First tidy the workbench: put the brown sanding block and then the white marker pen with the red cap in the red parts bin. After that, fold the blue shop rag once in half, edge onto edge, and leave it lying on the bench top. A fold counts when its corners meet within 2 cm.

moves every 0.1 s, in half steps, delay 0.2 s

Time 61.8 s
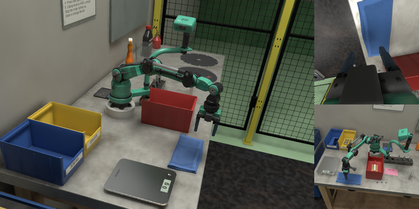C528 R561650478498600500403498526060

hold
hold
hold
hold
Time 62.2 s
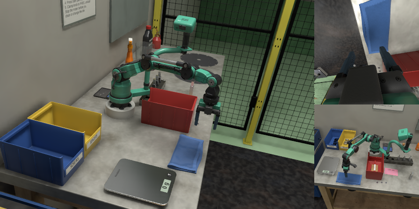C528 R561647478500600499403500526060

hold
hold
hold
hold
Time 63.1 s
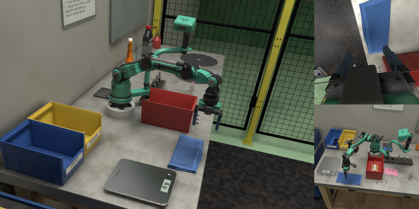C528 R561647478500600500403500526076

done
